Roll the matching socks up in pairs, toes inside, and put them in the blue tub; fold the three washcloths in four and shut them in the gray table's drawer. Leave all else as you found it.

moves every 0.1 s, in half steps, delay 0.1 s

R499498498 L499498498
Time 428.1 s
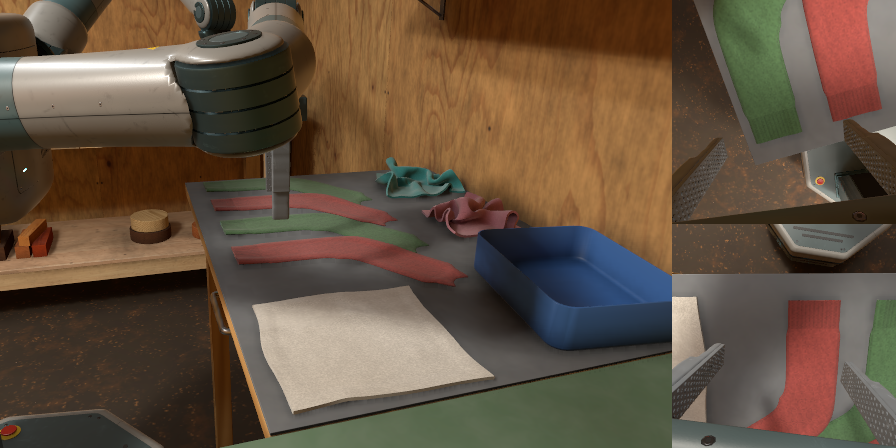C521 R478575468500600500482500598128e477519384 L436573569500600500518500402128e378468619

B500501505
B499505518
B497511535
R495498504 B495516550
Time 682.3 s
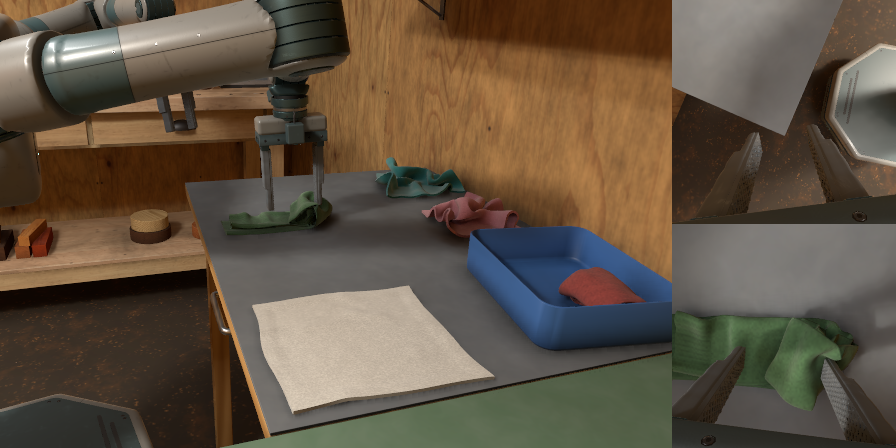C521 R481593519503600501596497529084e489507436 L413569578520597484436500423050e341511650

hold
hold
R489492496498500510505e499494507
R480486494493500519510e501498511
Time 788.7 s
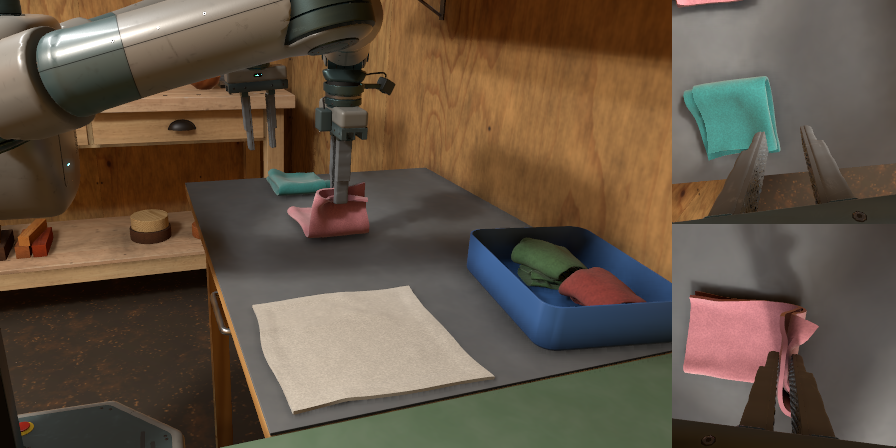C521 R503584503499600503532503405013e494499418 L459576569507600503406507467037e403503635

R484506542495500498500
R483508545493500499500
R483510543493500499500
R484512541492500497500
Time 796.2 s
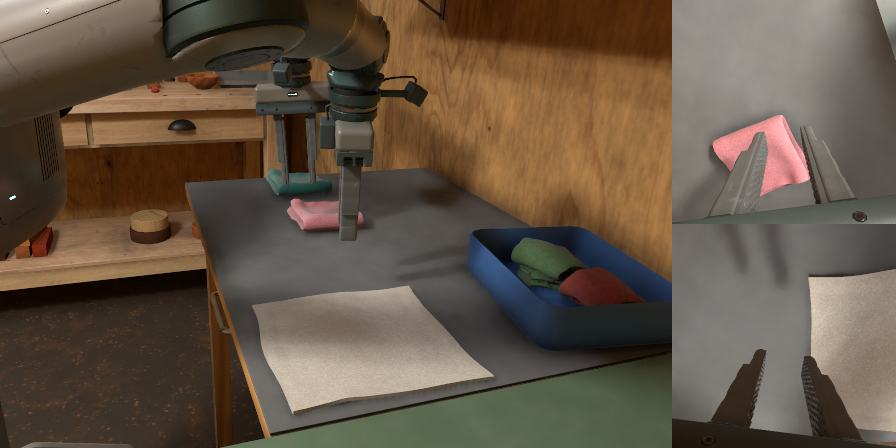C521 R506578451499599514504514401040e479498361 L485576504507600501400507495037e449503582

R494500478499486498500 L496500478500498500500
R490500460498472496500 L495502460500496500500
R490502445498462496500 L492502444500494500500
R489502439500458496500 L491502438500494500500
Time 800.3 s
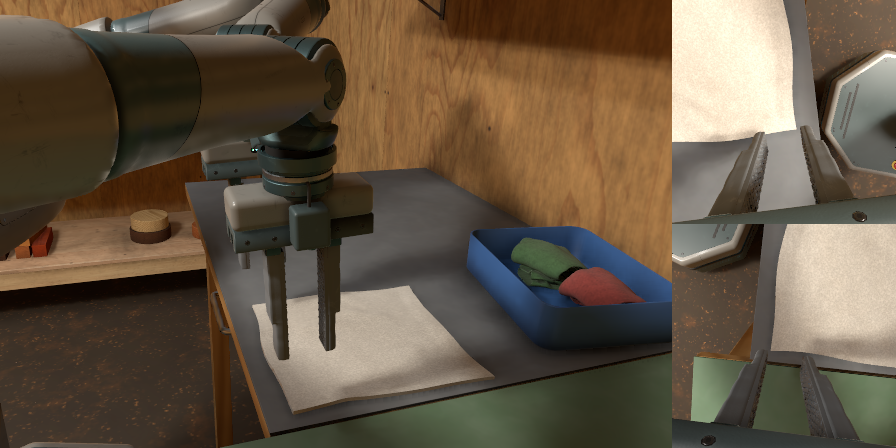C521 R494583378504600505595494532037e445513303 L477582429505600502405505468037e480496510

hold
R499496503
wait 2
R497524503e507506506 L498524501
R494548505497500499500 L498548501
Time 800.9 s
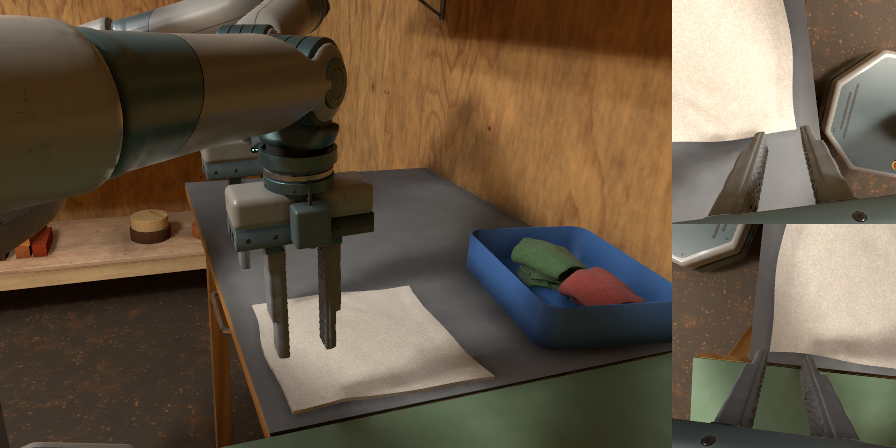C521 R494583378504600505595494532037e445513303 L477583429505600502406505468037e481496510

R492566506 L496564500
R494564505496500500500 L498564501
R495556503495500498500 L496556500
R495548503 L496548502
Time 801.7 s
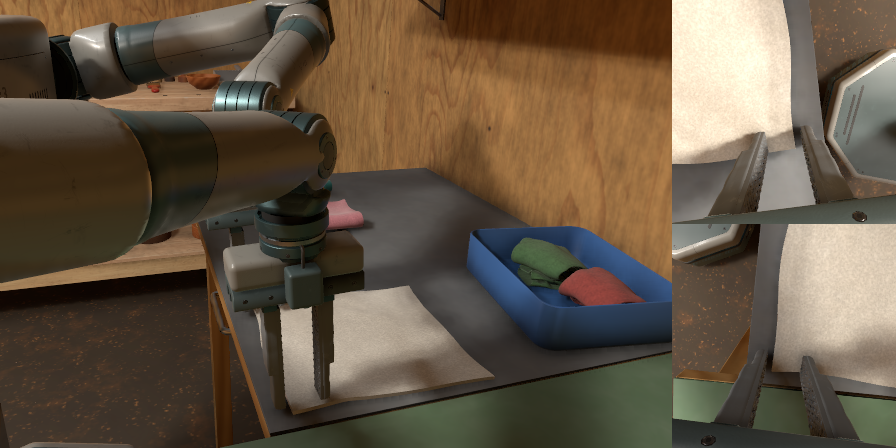C521 R493600379505600502594495532037e448520304 L477600428505600502405505468037e484507508

R499508503 L498510501
hold
hold
hold
R499500503500500500495 L499500503500500500494
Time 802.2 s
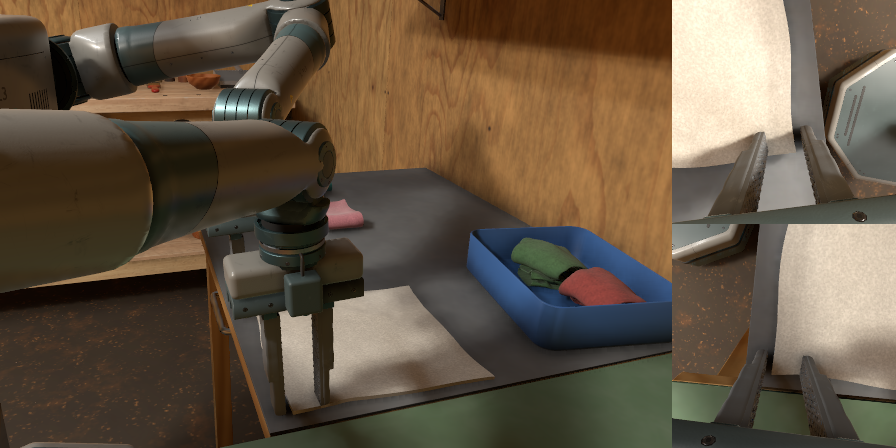C521 R493601379505600502595495532037e448521304 L477601428505600502406505468037e484508507

R502500504500500500490 L502500504500500500490
R502500504 L503500503
R503498503500500500496 L503500503500500500495
L504500505
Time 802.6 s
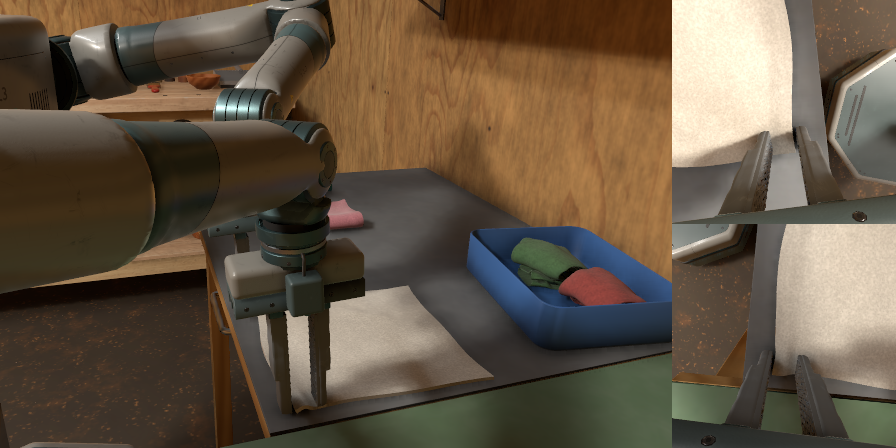C521 R493601379505600502595494532023e449521305 L477601429505600502406506468022e484508507

R503498503498500501495 L504500505500500500496
R504500505
R504500505500500500496 L504500505498500501495
R504498505 L506500504
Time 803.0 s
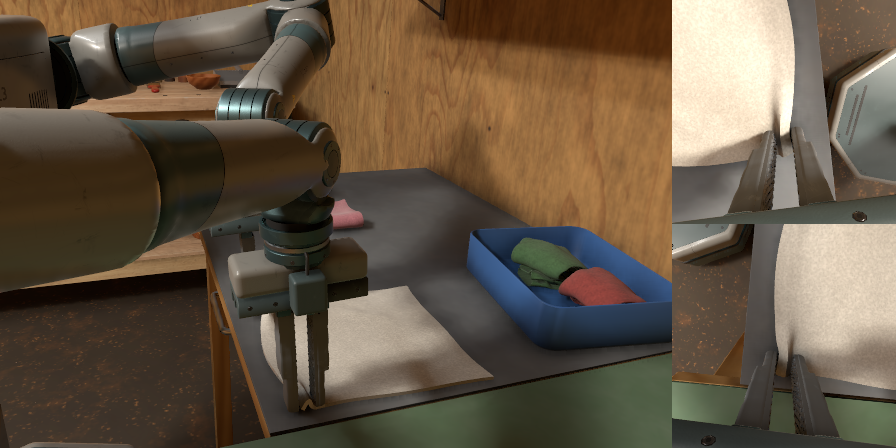C521 R494601380505600502595495532013e449521305 L478601429505600502406506468013e484508508

R503498503500500500497 L504500505500500500497
R503498503
R503498503500500500497 L503500503500500500497
hold
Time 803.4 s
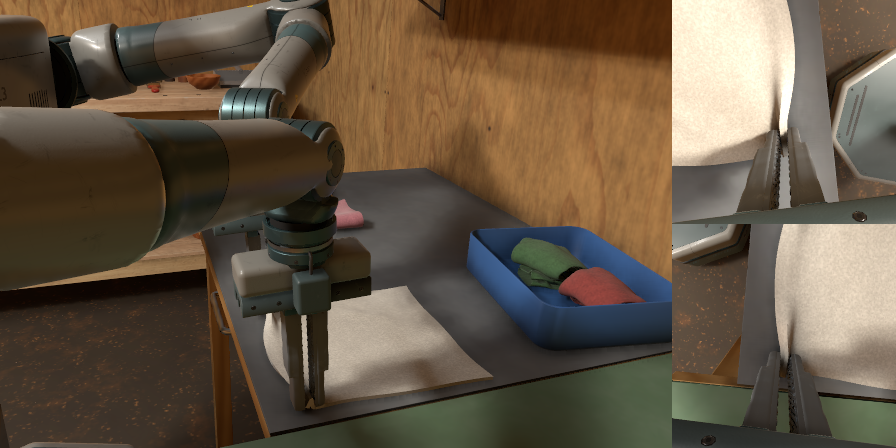C521 R495600380505600502595495532006e450521306 L479601429505600502405505468005e484508508

R502498504 L503498503
hold
L502500504
L499500503499500498496
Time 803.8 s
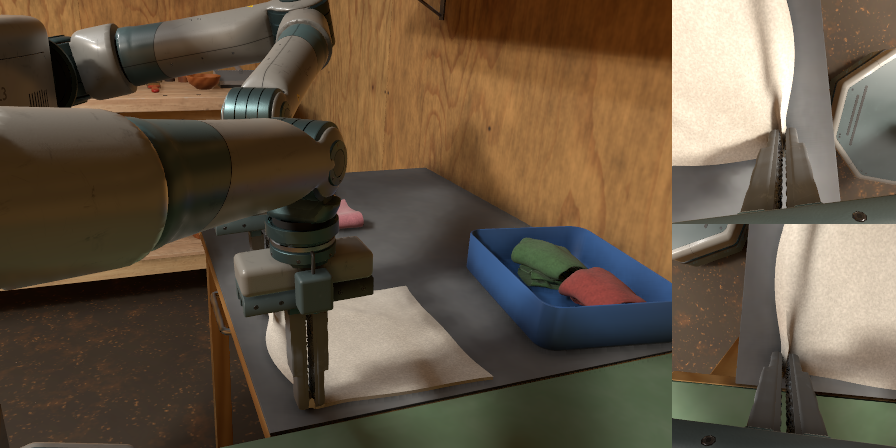C521 R495600380505600502595495532006e450521306 L479600429505600502405505468005e484508509

L499500503
R501498502
hold
hold
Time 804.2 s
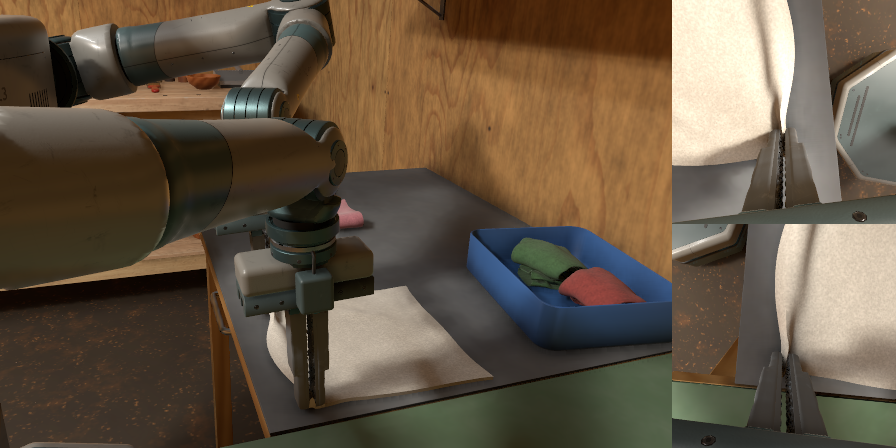C521 R495600380505600502595495532006e450521306 L479600429505600501405505468004e484508509

hold
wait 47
R502486504501500502500e505490506 L502486504501500502500
R504472505502500504500e506484508 L504474505500500504500
R509462505503500505500e507480510 L510462507498498505500
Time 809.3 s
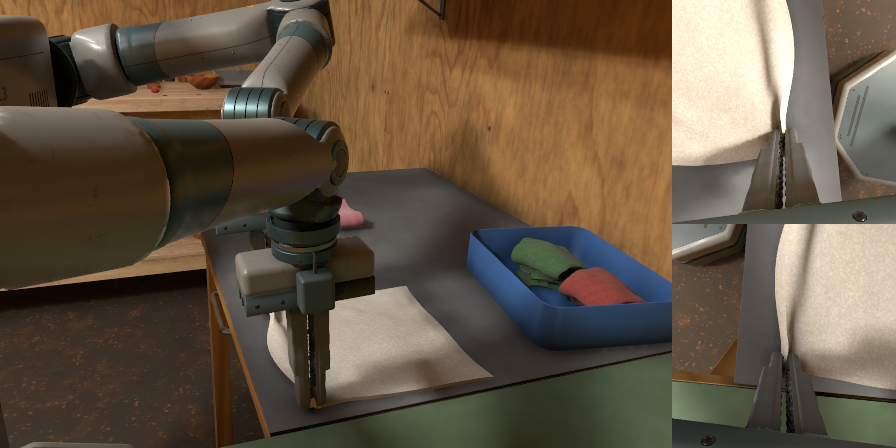C521 R496600380504600503595495532006e450519306 L479600429505600502405505468004e484507510

R511458506503500507500 L512458508498500505500
R517456508502500508500 L518456509498500505500
R522454510502498508500 L524454509497500508500e495484518
R529454511500498509500 L530454513497500508500
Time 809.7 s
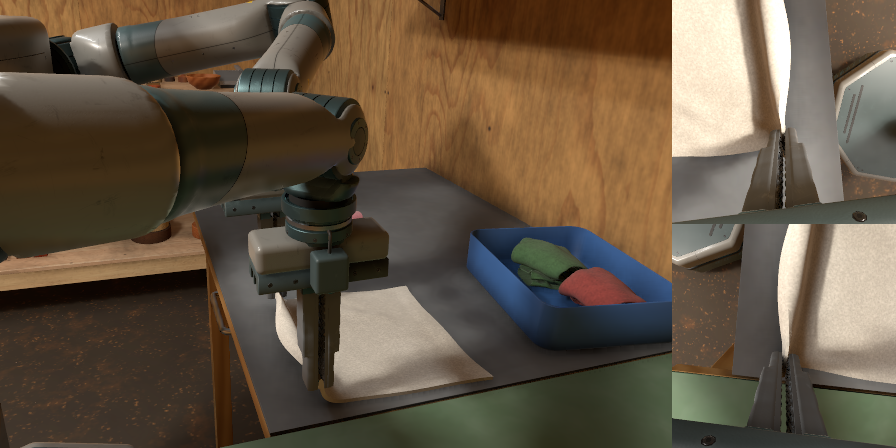C521 R498593381500600504595499532006e452516308 L482593430502600501405502468004e483505513

R533456513500500509500 L535456513497500508500
R525468511499500507500 L525468511498500505500
L514482507
hold
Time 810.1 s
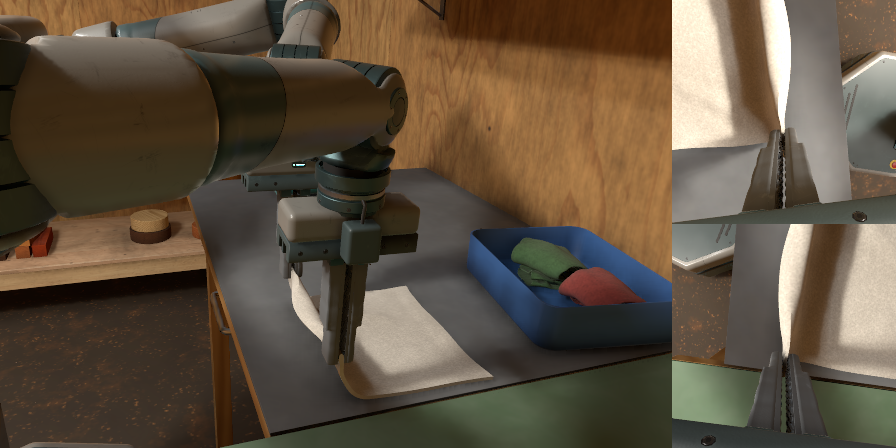C521 R503587382495600504595503532006e455514312 L487587432497600499405497468004e482503516

R498496501
hold
hold
hold
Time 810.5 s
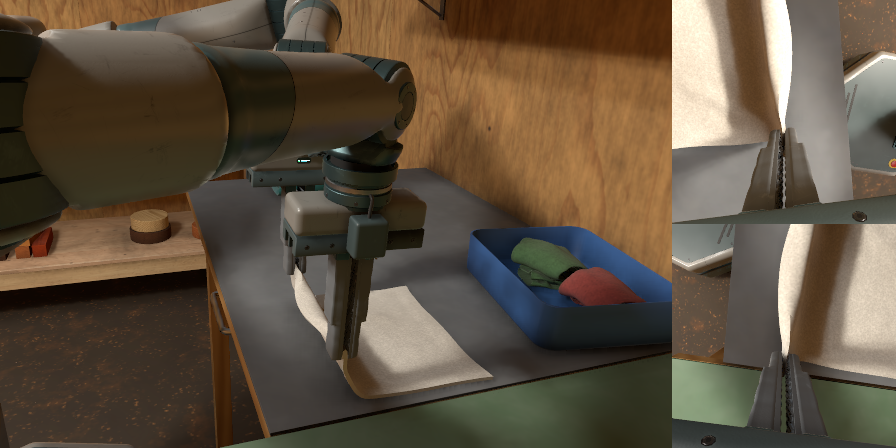C521 R503587382495600504594503533006e455514312 L487587432497600499405497468004e482503516

hold
L498498505
hold
hold
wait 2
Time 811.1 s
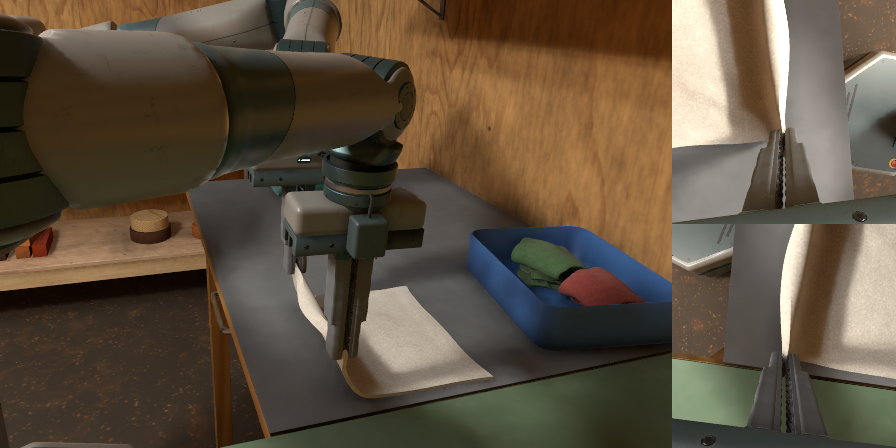C521 R503587382495600504594503533006e455514312 L487587432497600499405497468004e482503516

R519490507499500503500 L514490507499500503500
R537482514 L533482513498500505500
R553480519498500505500 L549480519
R558484521496500506500 L557486522496500506500
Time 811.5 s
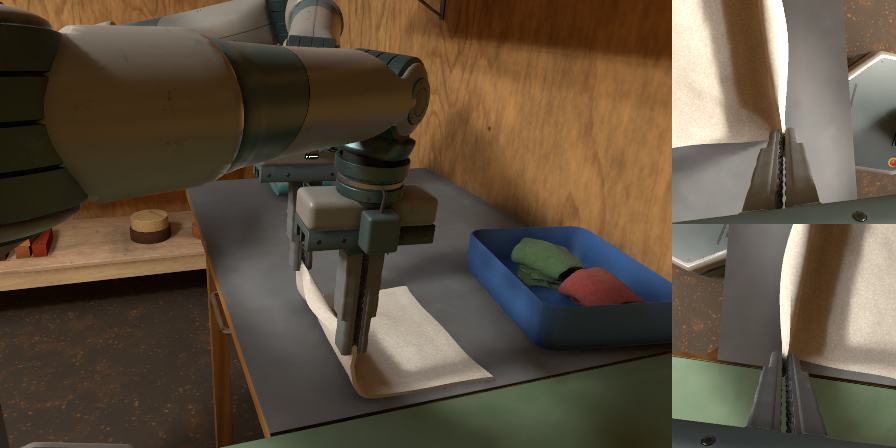C521 R508585384493600504594505533006e458513316 L492585434495600499405495468004e482504518

R560492521496500506500 L556494520497500508500
R560500521497500508500 L558500520497500508500
R558508520497500508500e547502564 L558508521497500508500
R558514520497500508500 L558512521497500508500
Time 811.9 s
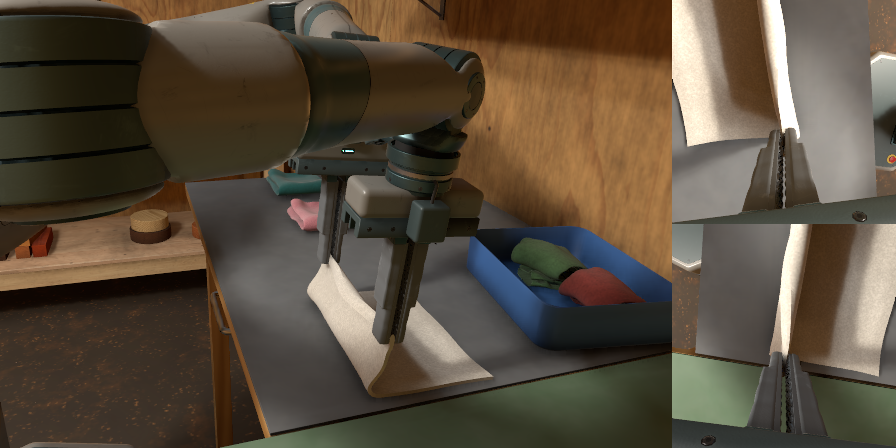C521 R518585387488599503594510533006e466513325 L501585437491599497406490468004e483508520

R555518519495498509500 L556518520497500508500e506528495
R553520519495498509500 L553522519496500511500
R550524518495498509500 L550524518496500511500
R548524518495500509500 L548526518496498511500
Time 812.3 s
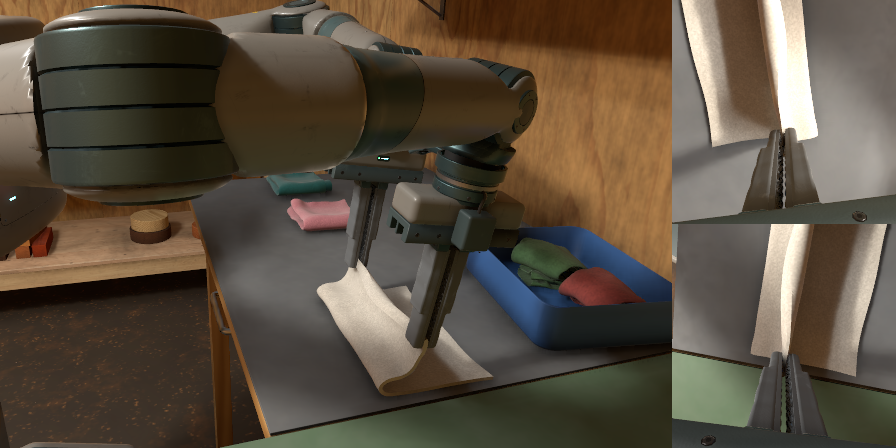C521 R528588390483598500593516533005e473515336 L511588440485599495407484468004e484512519

R544524515496500506500 L542524516
R540522515497500503500 L540522515498500505500
R536520512497500503500 L537522514
R535520513 L535520513499500503500
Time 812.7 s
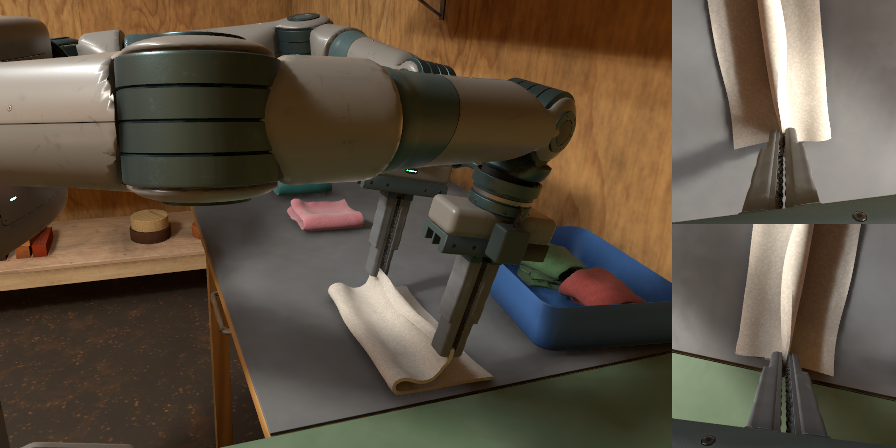C521 R535592392479598499592520533005e478518345 L518592442481598494407480468004e485518518

R532518512 L530520513499500503500
R527518512498500501500 L526518512499500503500
R517512508 L517510508499500503500
R508506503498500501500
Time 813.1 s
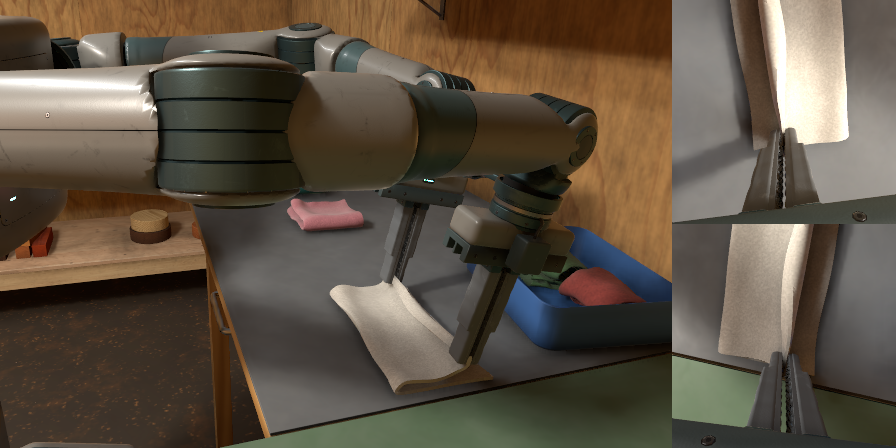C521 R540596394477597498592522533005e481521352 L523595444479598493408478468004e485521516

L501500502
hold
hold
R498498501501500493504 L498500501501500493510
R498498501505500487514 L498500501502500486515
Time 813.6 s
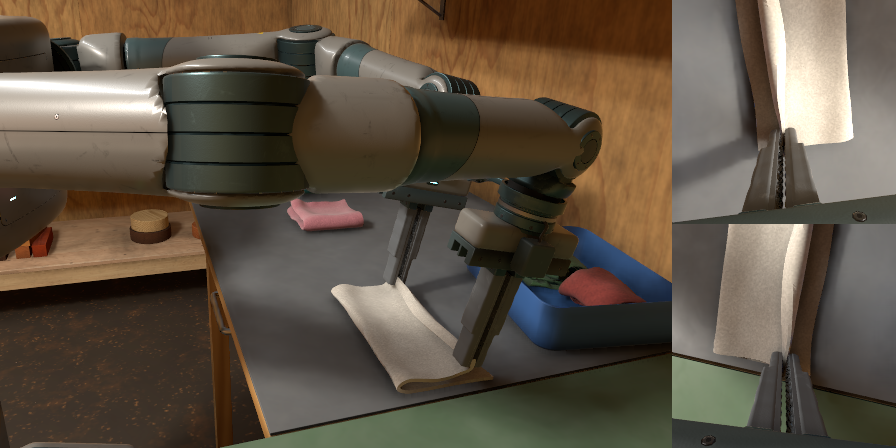C521 R540596394477597498592522532005e481521352 L523596444479598493408478468004e485521516

R496498502506500480500 L498500501506500480500e498478505
R496498502508502479509 L496498500508500479510
R496500502508502479500 L497498499508500479500
R496500502508502479510 L497500499508500479509
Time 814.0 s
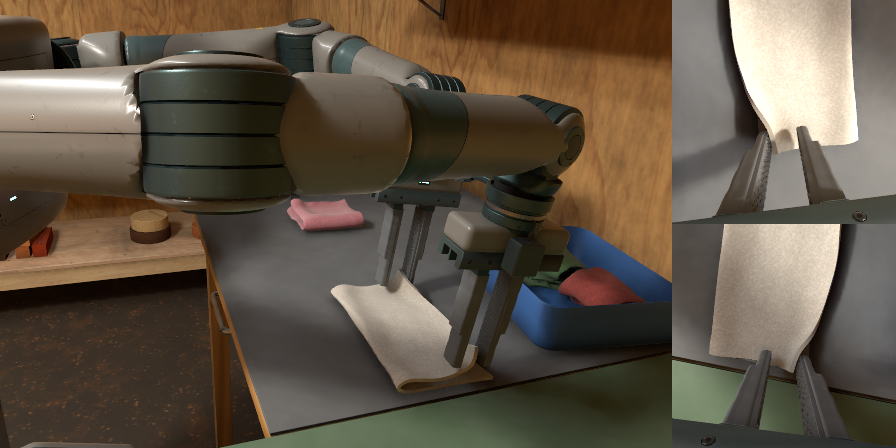C521 R540596394488599501594511533028e478520344 L523596444489599496406489468029e485517518

R497500503508500479500 L498500501506500480500
R497498503508500479500 L498500501506500480500
L498500501504500485500
R496498502
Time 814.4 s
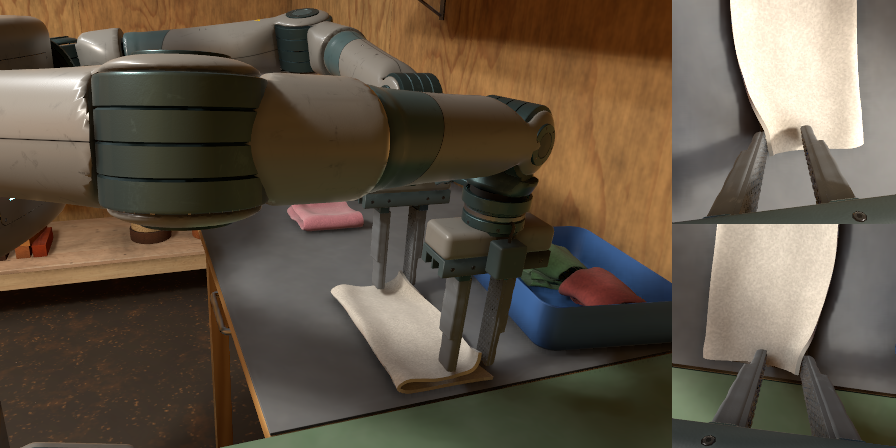C521 R540596394499600505595499533038e474520336 L523596443501600500405501468038e484514518

R499498503503500497500
hold
hold
hold
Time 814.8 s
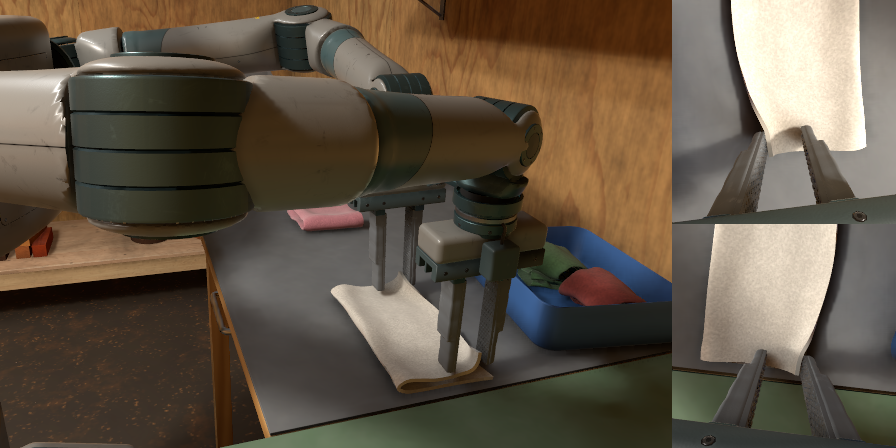C521 R540596394502600507594496533038e473520335 L523597443503600501405503468038e484514518

R496498502
R499498503 L500498504
R512498508500502496500 L514496507503500497500
R527496512501502493500 L527496512503500492500
R535494514502502490500 L535494513504500489500
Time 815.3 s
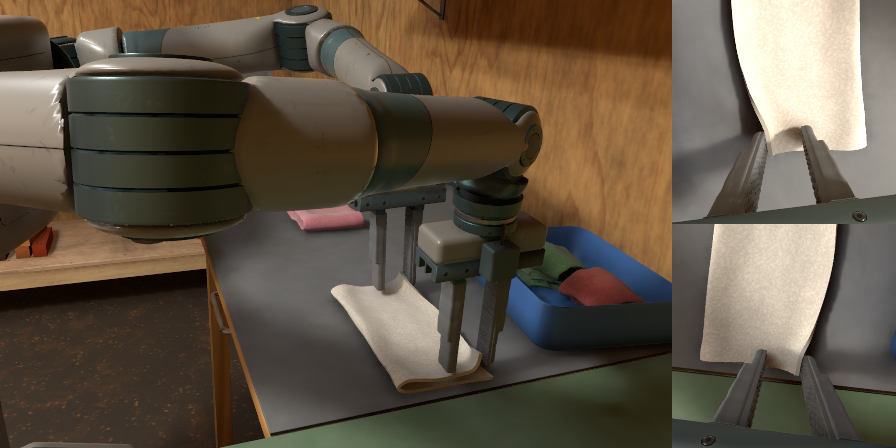C521 R541596395503600507595495532038e474520336 L525596444504600502405504468038e484513518

R533490513504500489500 L532492516504500489500
R522476510 L524476518503500492500e497484499
R514462507502500495500 L513460518
R506456504501504497500 L506450522
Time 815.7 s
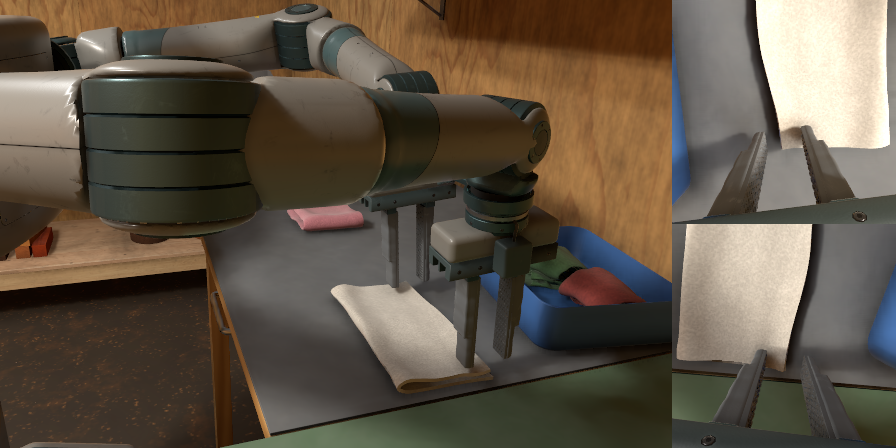C521 R546595396507599509594490532038e475519337 L530595446509600504406510468038e484511518

R502460504500512500500 L498450525
R498472501499522503500 L493460528
R494484501500534504500e503484512 L483470530
R491492500500540504500e502488508 L476478533
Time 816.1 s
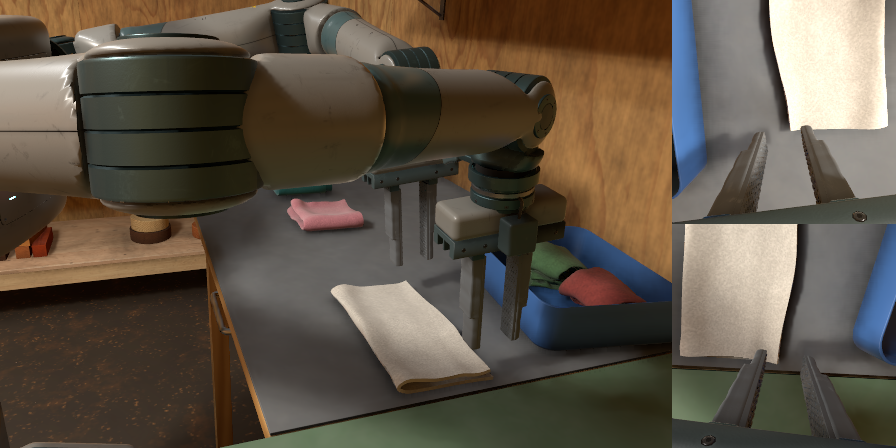C521 R547589396508599508596490524038e475516338 L530587450510599503406510468038e482507522

R488494499501544506500 L469480538
R486494498501544506500 L461482540
R483496497501544506500 L456484543
R480496496500544504500 L451486542499500503500e483484550
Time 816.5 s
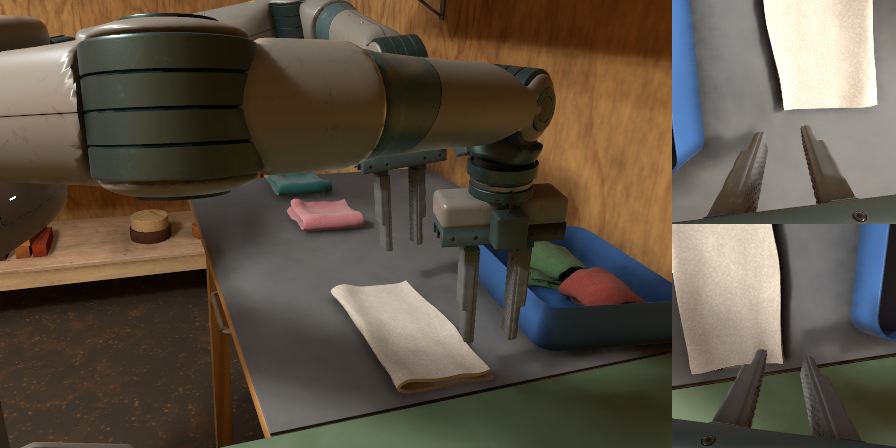C521 R545588396506600507600494500038e474515338 L525584456510599503406511468038e480505530

R479496497500544504500 L450486543
R479496497500544504500 L448488544
R479498497503544505504 L445488543
R481498498503544505500 L445488543
